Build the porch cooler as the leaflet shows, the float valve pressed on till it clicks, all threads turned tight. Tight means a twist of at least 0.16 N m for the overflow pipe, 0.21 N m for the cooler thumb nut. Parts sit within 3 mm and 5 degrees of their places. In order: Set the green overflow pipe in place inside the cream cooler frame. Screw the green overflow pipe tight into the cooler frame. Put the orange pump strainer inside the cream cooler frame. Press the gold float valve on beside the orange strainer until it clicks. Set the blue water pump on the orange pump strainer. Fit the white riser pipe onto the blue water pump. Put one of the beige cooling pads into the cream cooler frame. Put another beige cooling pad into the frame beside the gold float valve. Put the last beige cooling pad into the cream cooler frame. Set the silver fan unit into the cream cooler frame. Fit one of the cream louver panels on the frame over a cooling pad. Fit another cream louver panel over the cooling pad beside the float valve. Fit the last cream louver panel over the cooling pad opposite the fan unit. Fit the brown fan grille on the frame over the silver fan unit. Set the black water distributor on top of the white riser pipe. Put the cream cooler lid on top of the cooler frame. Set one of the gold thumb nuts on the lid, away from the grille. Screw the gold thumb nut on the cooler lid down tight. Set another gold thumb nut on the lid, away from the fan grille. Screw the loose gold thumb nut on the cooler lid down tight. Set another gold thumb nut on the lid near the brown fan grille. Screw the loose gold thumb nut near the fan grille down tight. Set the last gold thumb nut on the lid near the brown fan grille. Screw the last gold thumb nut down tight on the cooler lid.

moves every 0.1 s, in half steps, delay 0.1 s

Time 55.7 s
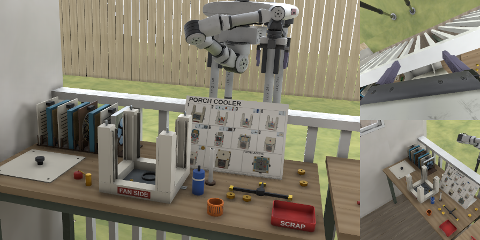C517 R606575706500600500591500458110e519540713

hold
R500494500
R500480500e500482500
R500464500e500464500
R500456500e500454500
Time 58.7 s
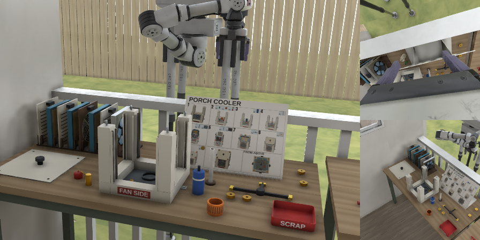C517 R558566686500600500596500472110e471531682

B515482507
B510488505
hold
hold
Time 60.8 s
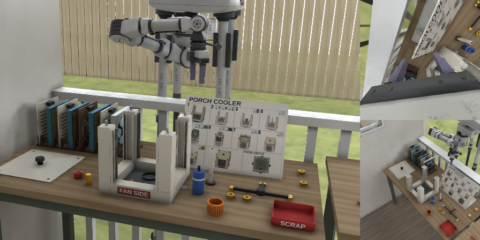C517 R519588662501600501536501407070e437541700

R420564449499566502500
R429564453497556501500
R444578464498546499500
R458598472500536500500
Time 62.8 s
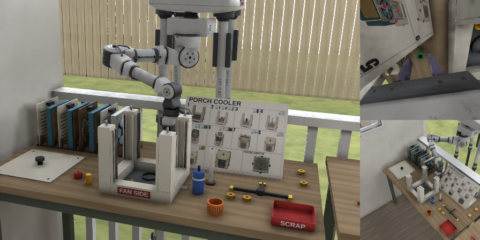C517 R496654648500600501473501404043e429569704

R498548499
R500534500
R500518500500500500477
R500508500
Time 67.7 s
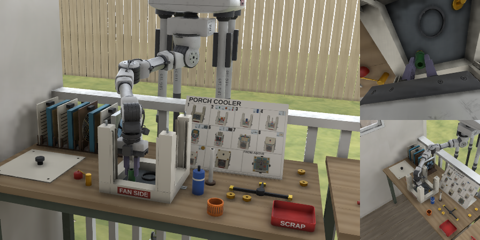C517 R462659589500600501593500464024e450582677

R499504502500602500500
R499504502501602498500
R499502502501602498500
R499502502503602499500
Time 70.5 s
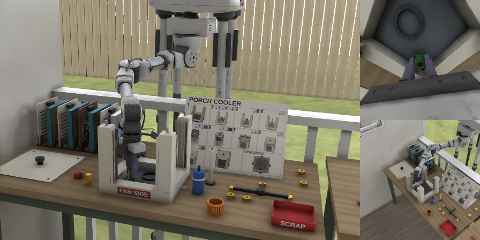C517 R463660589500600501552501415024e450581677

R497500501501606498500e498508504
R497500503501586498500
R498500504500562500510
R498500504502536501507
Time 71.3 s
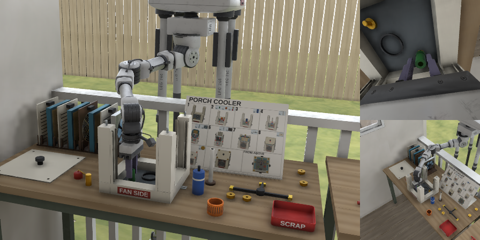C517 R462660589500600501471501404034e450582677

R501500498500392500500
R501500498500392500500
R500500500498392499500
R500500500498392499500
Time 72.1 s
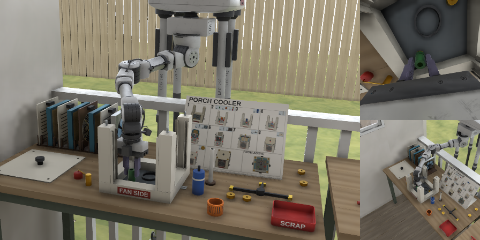C517 R463660589500600501594500466031e450581677

R500500500500482500500
hold
hold
hold
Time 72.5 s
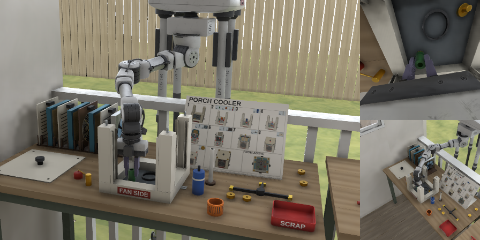C517 R462660590500600501599500483024e450581677

R500500500500500500495
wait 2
R501500498500542500500
R501500498500586500500
R500500500500608500500
R498500499500608500500
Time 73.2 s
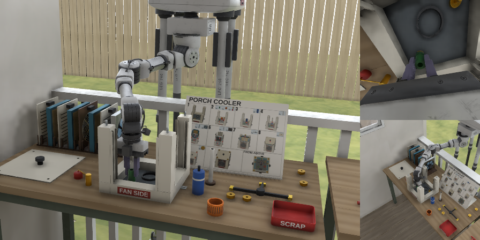C517 R463660590500600501590500456024e450581677

R498500499500608500500
R498500499502608501500
R497500501502608501500
R497500501502606501500
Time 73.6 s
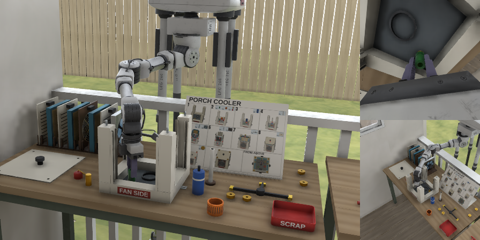C517 R463660589500600501535501406024e450581677

R497500503502586501500
R497500503500562500510
R497500503500536500507
R496500505502512501500
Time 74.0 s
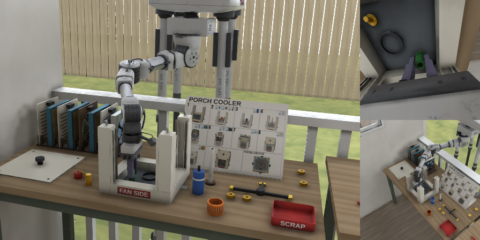C517 R463660589500600500480500402024e450581677

R498500505502464501500
R499500502500420500500
R500500500500396500500
R500500500500392500500
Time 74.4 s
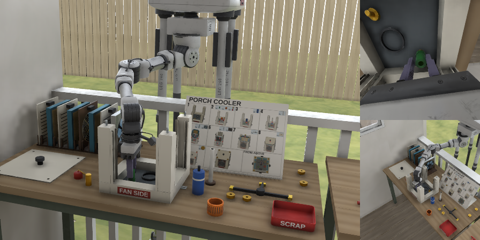C517 R462660590500600501495501400031e450581677

R503500499500392500500
R503500499500392500500
R500500500500390500500
R499500502500394500500
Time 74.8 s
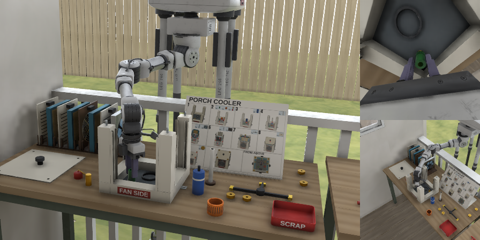C517 R463660589500600501565501424031e450581677

R500500500500414500500
R500500500500440500488
R500500500500466500500
R500500500500490500500
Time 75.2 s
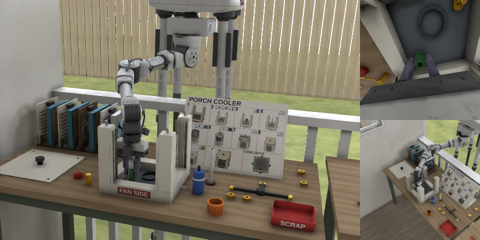C517 R462660589500600501596501471031e450581677

R500500500500536500500
R500500500500580500500
R500502500500604500500e499508502
R500502500500608500500
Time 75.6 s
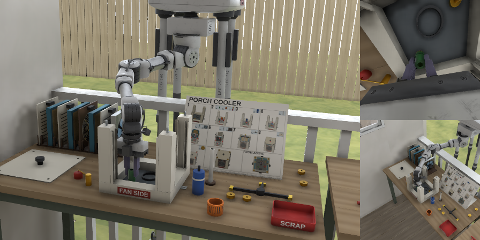C517 R463660589500600501590501456023e450581677

R500502500500608500500
R499502502500608500500
R497502501500608500500
R497502501501606498500
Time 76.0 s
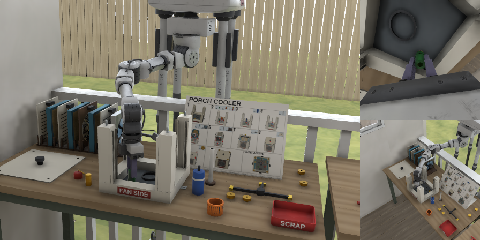C517 R463660589500600500544501410023e450582677

R498500504501586498500
R498500504502562501510
R498500504502536501508
R498500504502510501500
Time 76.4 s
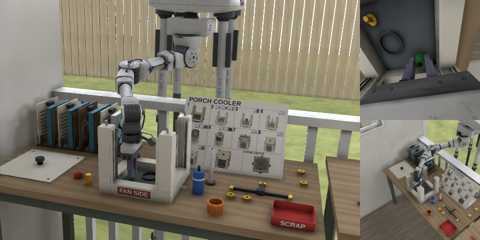C517 R463660589500600500475500403023e450582677

R498500504500464500500
R498500505500420500500
R499500502500396500500
R500500500500392500500
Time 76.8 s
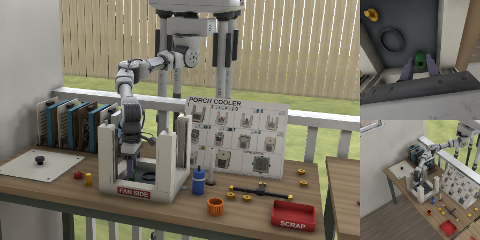C517 R462660589500600500485500401031e450582677

R501500498500392500500
R500500500500392500500
R500500500500392500500
R500500500500394500500
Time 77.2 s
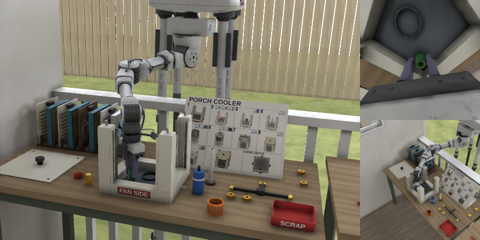C517 R462660589500600501565501424031e450581677

R500500500500414500500
R500500500500438500487
R500500500500464500500
R500500500500484500500
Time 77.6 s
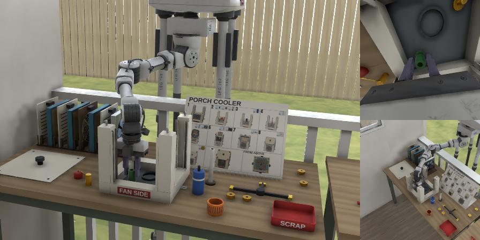C517 R462660590500600501597500475031e450581677

hold
R500500500500498500500
hold
hold
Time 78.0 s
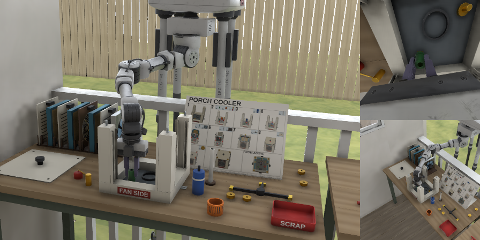C517 R462660590500600501598500482023e450581677

hold
hold
R500500500500544500500
R500500500500586500500
R500500500500606500500
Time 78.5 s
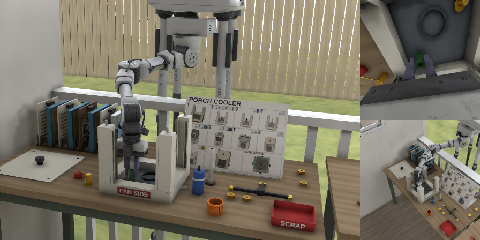C517 R462660590500600501596500474023e450581677

R500500500500608500500
R500500500500608500500
R497500501502608501500
R497502501502608501500
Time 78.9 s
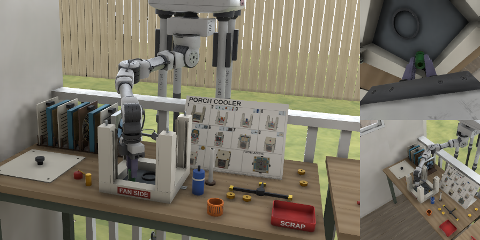C517 R463660589500600500552500415023e450581677

R497502501502606501500
R498502504500586500500
R498500504500562500510
R498500504503536499509
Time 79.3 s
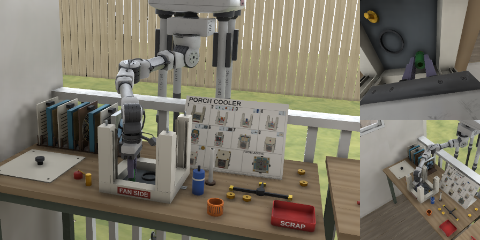C517 R463660589500600500480500402023e450581677

R498500504503510499500
R499500502500464500500
R500502500500420500500
R500500500500396500500
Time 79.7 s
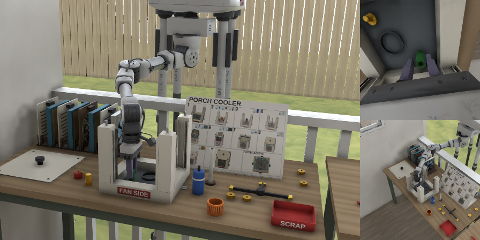C517 R462660590500600501486501401032e450581677

R500500500500392500500
R500500500498392499500
R500500500498392499500
R500500500500392500500
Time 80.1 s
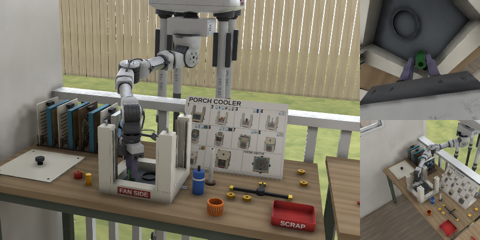C517 R462660589500600501558500418032e450581677

R500500500500396500500
R500500500500414500500
R500500500500438500487
R500500500500464500500
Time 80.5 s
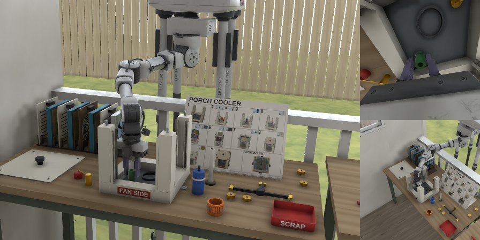C517 R462660590500600501596500471032e450581677

R500500500500490500500
R500500500500538500500
R500500500500580500500
R500500500500604500500e498506504
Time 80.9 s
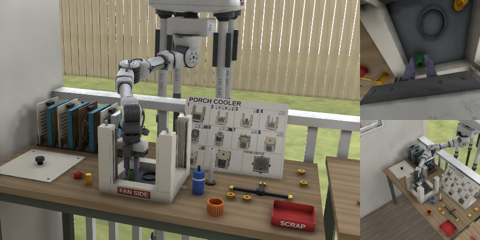C517 R462660589500600501593500464023e450581677

R500500500500608500500
R500500500502608501500
R499500502502608501500
R497500501500608500500
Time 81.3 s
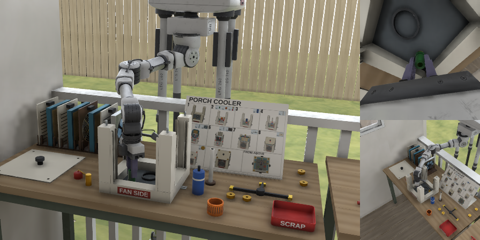C517 R463660589500600501552501415023e450582677

R497500501500606500500
R497500503500586500500
R497500503500562500510
R497500503502536501508
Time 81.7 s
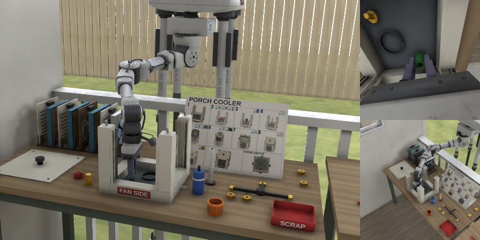C517 R463660589500600500480500402023e450582677

R498500505502512501500
R498500505500464500500
R497500503500420500500
R500498500500396500500
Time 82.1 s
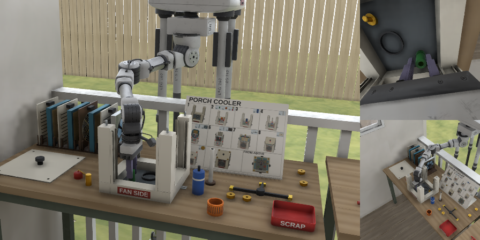C517 R462660590500600501478501403032e450582677

R503500499500392500500
R500500500500392500500
R500500500500392500500
R500500500500390500500
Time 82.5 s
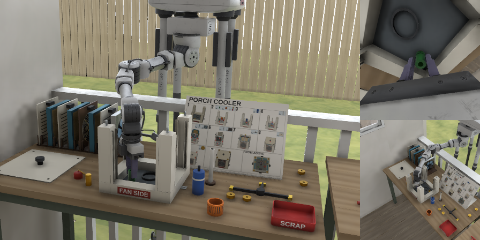C517 R462660589500600501557501418031e450581677

R500500500500394500500
R500500500500414500500
R500500500500440500488
R500500500500466500500
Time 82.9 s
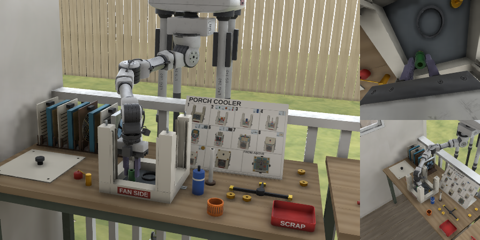C517 R463660589500600501596500471031e450581677

R500500500500482500500
hold
R500500500
hold
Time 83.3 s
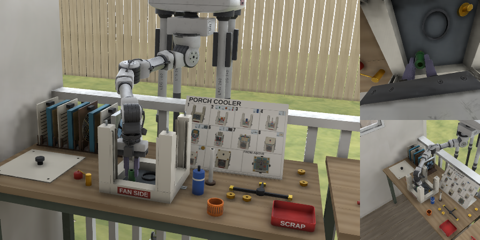C517 R462660589500600501599500483023e450581677

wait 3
R500500500500542500500
R500500500500586500500
R500500500500608500500
R500500500500608500500
